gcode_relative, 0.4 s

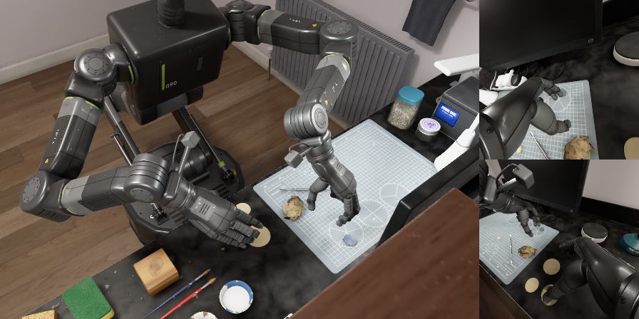R 587 -143 99, -15 54 -83, 97 26 0, 96, tips 15 -12 123, 21 106 124, 4 106 125, -13 107 122, -28 104 102. L 687 41 62, 6 -19 -98, -91 -42 2, 54, tips 15 -12 124, 24 -81 126, 6 -81 125, -10 -40 66, -21 -40 59. Camera 972 -411 794, -54 39 -74, 59 81 0

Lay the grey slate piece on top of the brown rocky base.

T1 G91 G1 X0.3 Y0.1 Z-0.2
T2 G91 G1 X49.8 Y16.5 Z-10.5 A-3.4 B-2.6 C-3.2 S54.1
